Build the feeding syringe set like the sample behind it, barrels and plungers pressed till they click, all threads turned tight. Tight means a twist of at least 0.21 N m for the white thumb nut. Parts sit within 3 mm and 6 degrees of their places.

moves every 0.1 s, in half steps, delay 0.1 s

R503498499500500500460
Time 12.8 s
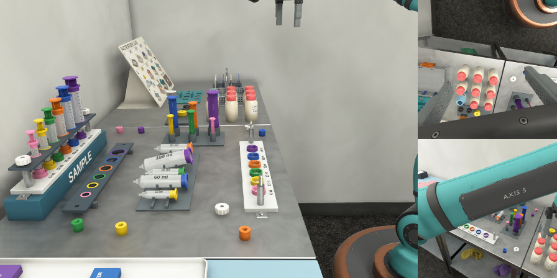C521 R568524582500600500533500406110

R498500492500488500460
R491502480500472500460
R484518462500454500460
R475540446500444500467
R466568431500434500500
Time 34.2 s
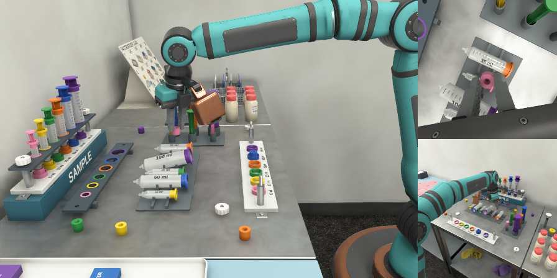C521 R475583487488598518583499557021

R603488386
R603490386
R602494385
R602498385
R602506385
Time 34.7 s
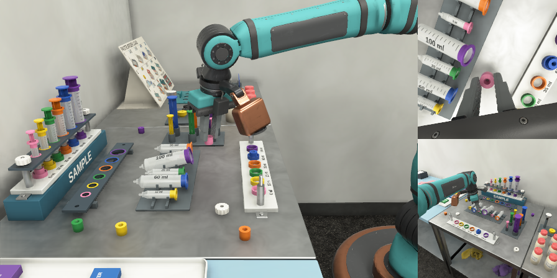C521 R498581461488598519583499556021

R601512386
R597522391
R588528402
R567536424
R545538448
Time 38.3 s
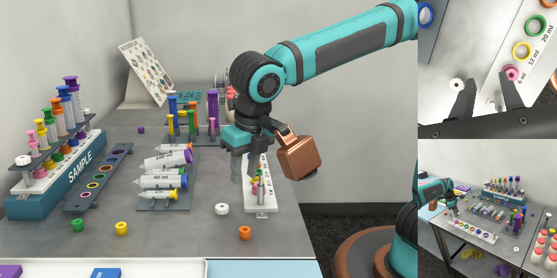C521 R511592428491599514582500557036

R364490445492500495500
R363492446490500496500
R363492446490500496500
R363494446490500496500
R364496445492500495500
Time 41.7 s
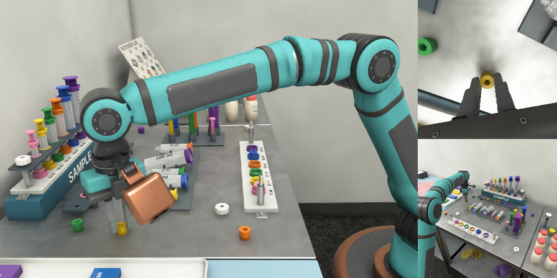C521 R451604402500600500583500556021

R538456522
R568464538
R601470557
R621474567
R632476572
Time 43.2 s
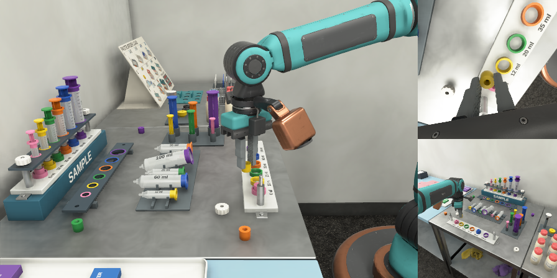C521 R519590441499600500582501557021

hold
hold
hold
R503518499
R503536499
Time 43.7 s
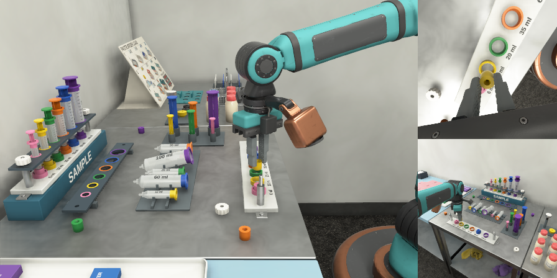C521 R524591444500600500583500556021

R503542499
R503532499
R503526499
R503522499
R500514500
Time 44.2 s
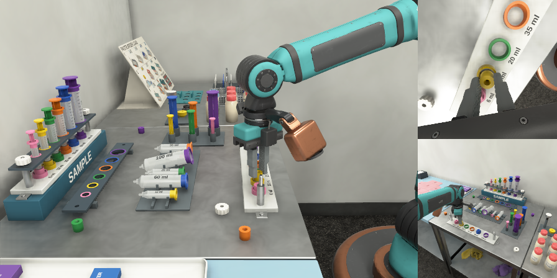C521 R524599444500600500583500556021

R502506501
hold
hold
R503500499502500501515
hold
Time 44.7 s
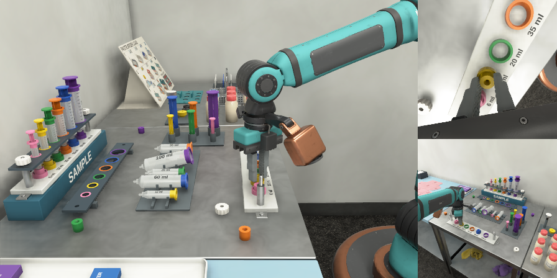C521 R524601444500600500583500556021

hold
hold
R502496501
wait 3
R500482500
R492466497
R470462488
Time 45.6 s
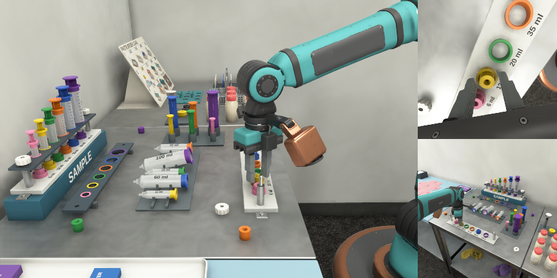C521 R524601443499600501583500556036

R441470477
R407482464
R383486457
R372488452
R367488451
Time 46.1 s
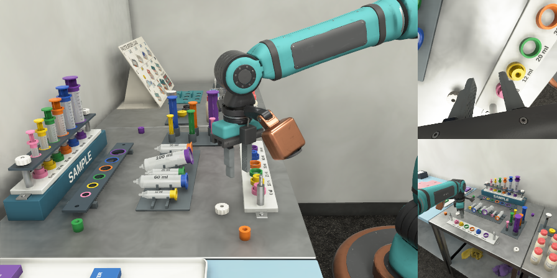C521 R509594438500600501583500556036

R366488450
R366490450
R367490449
R367492449
R367492449
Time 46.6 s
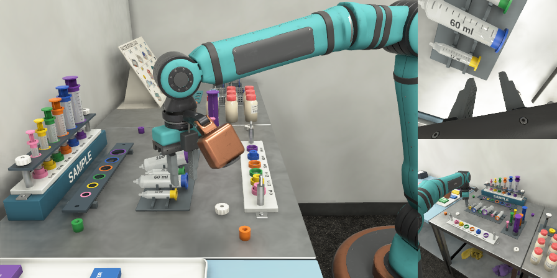C521 R479592426500600501583500556036

R366492450
R366492450
R367494451
R372498452
R381500455
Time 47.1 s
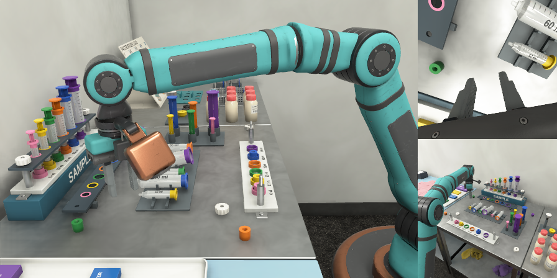C521 R448591415500600501583500556036

R407504464
R435506475
R465504487
hold
hold
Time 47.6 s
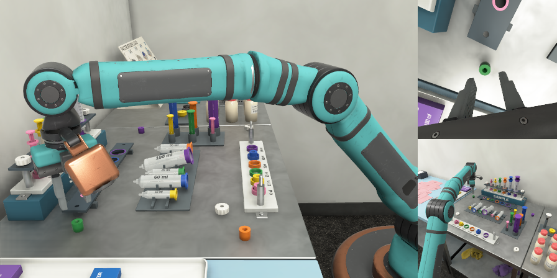C521 R429592407500600501583500556036

hold
hold
R503516499498498499500
R503534499
R502544501
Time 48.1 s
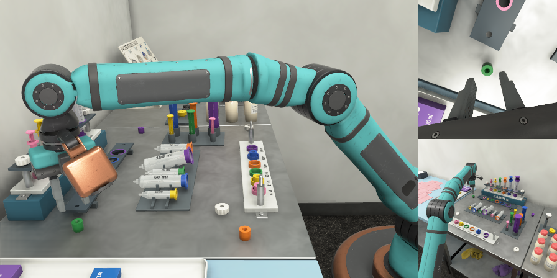C521 R428594407500600500582500557036

R500542500
R502536501
R503530499
R503518499
hold
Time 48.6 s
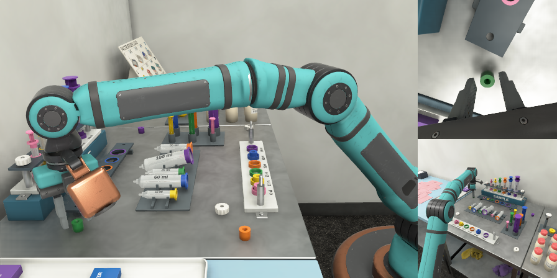C521 R428603407500600500582500557036

R502498501
hold
hold
R502498501500500500464
hold
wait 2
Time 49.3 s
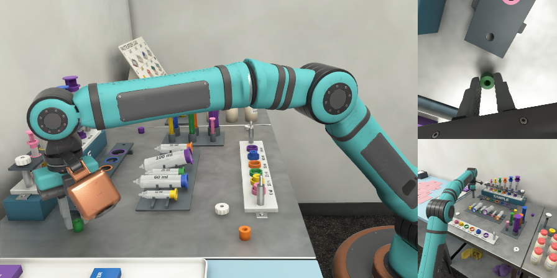C521 R428604407500600500582500557021

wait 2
R504478500
R511462505
R537452516
R565456532
R598460548
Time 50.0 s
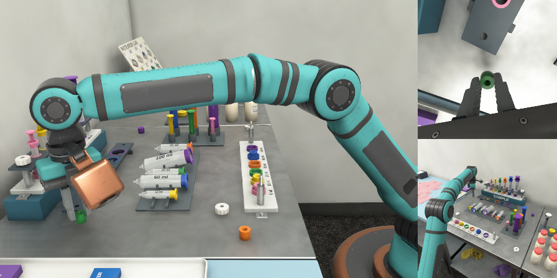C521 R431598408500600500582500557021

R619462559
R632466565
R636470565
R636476565
R638478566
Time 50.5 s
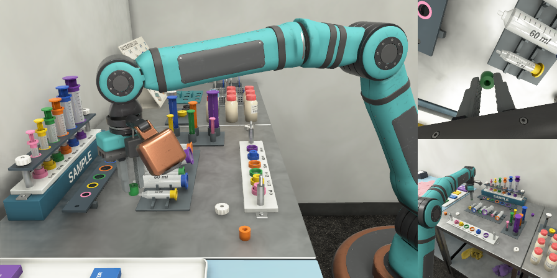C521 R458591422500600500582501557021

R638480566
R638482566
R638486566
R640490567
R639494569
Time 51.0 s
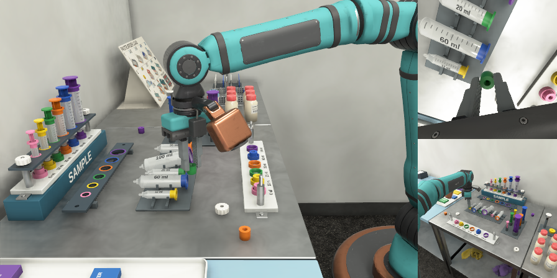C521 R489588437500600500582501557021

R637498568
R632504565
R623508559
R599514549
R571516533
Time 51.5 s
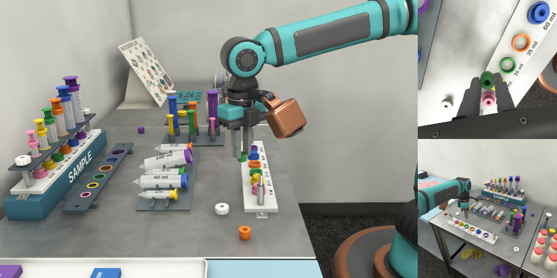C521 R518589452500600500582501557021

R539512517
R517504506
hold
hold
R502516501
R502534501
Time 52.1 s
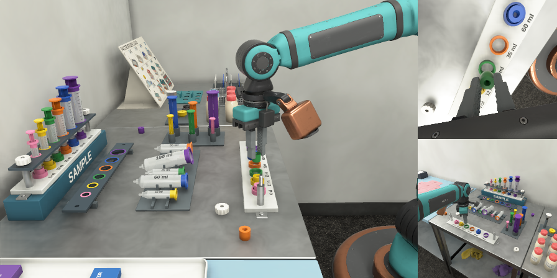C521 R525591455500600500582500557021

R501540503500502500500
R502534501
R502526501
R503522499
R502514501
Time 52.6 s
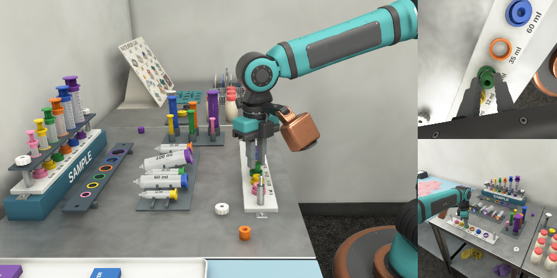C521 R525598456500600500583500556021

hold
R502500501
hold
hold
R502498501500500500515
hold
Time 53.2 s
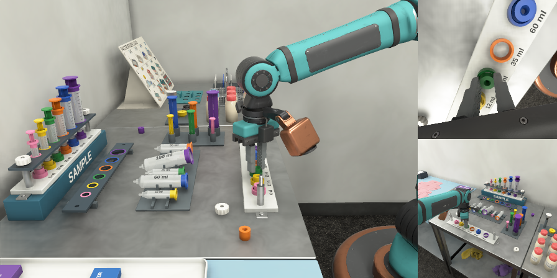C521 R525601455500600500583500556021

hold
hold
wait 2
R502476497
R499454490
R495434463
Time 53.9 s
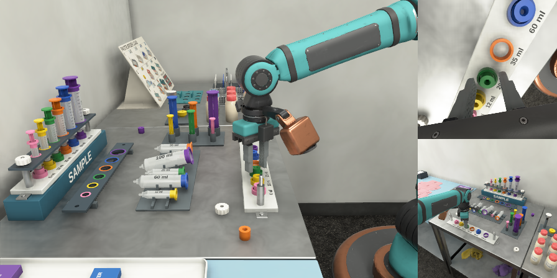C521 R525599455500600500583500556036

R488430433
R479432399
R474438377
R473450364
R471462359
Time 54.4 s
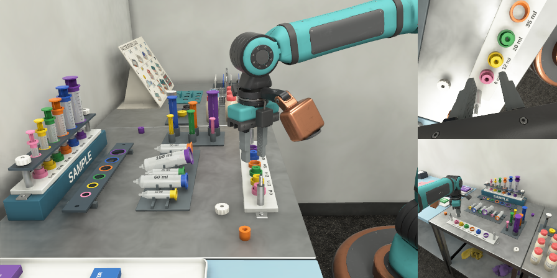C521 R521585439500600500583500556036

R471482356
R471502356
R473528364
R476546381
R483554416
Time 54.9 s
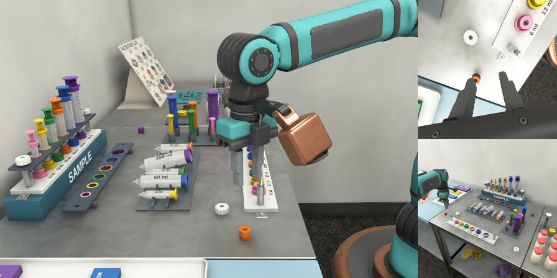C521 R514584405500600501583499556036

R490550449
R495534478
hold
hold
hold
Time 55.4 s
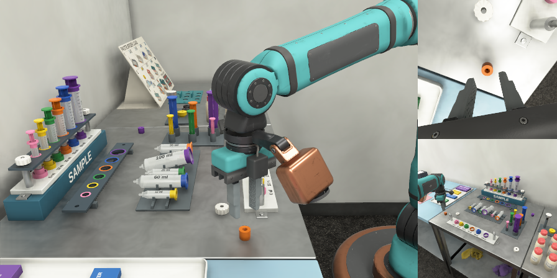C521 R512592395500600500583500556036

hold
hold
R502516501
R503532499501498503500
R503544499
R502542501
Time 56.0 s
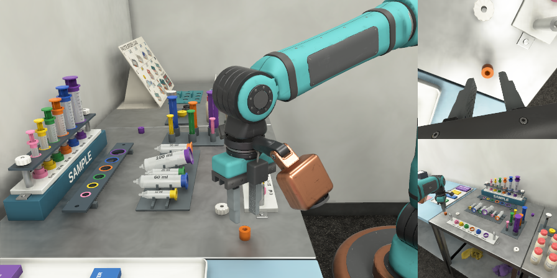C521 R512596395499600500582500557036

R502536501
R502530501
R502518501
hold
hold
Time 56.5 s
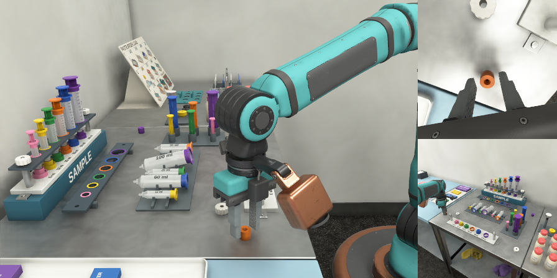C521 R512603395499600500582501557036

hold
R502498501500500500464
hold
hold
hold
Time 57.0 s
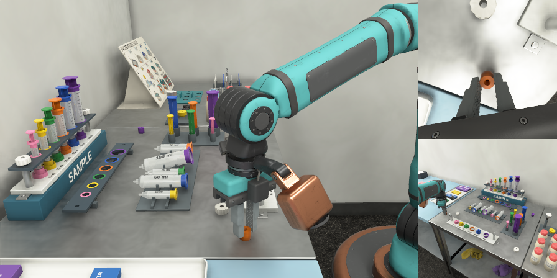C521 R512603395499600500582501557021

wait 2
R502474504
R503448507
R505416522
R511400542
R517398577
R522410607
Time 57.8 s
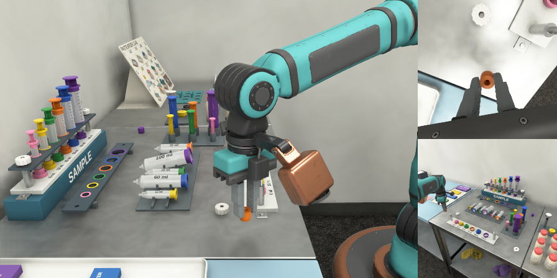C521 R512591398499600500582501557021

R526438630
R528464643
R531490650
R531506650
R531520650
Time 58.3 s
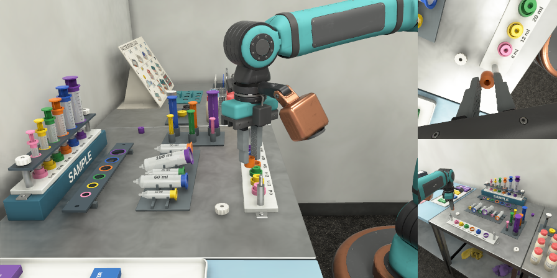C521 R518579426499600499582501557021

R530530647
R529536641
R526540630
R520540603
R516538572
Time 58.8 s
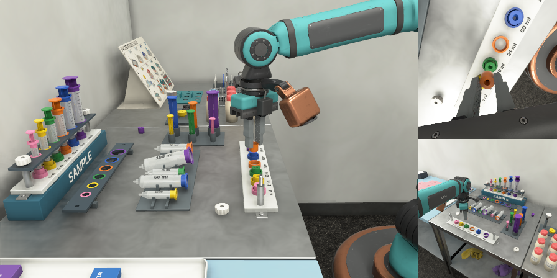C521 R524585458499600499582501557021

R509524539
hold
R502502504
R503500499
hold
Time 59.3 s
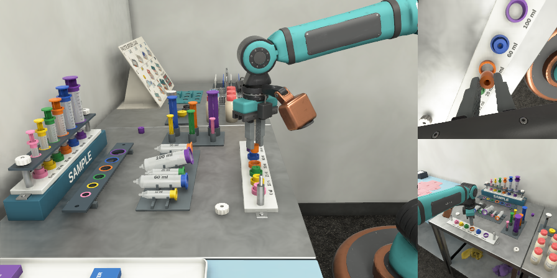C521 R525590468499600500582501557021

hold
hold
R501518498498502499500
R501536498
R501544498
R503536499500500500500
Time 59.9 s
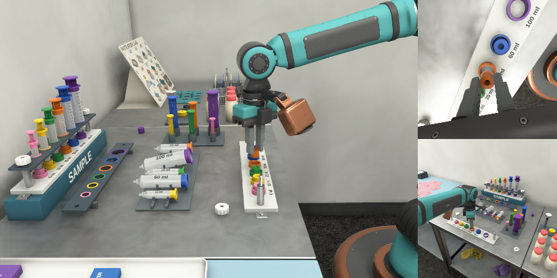C521 R525595467500600500583500556021

R503528499
R503522499
R500514500
hold
hold
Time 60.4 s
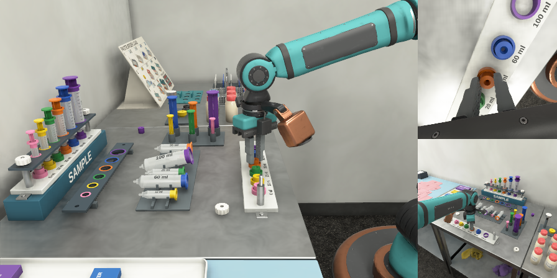C521 R525600467500600500583500556021

hold
R503500499500500500515
hold
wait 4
R501474503
R493450507
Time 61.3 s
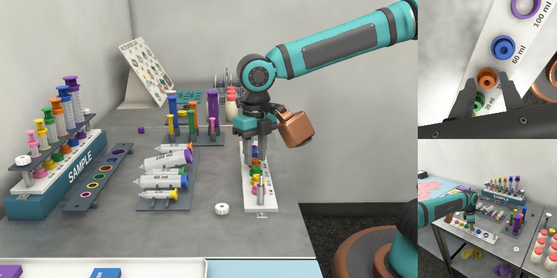C521 R525601467500600500583500556036

R472430529500502500500
R446428551500504500500
R421432576
R405436589500504500500
R397442598502504501500
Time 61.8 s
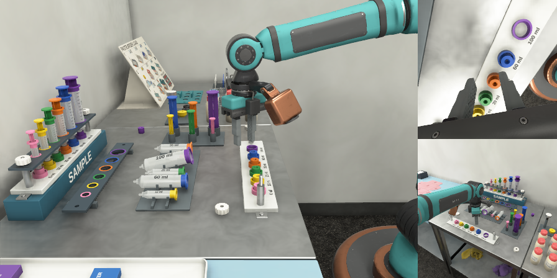C521 R517588475500600499583500555036

R395444602502506501500
R395448602
R395450602502504501500
R394454601502504501500
R392458602502504501500
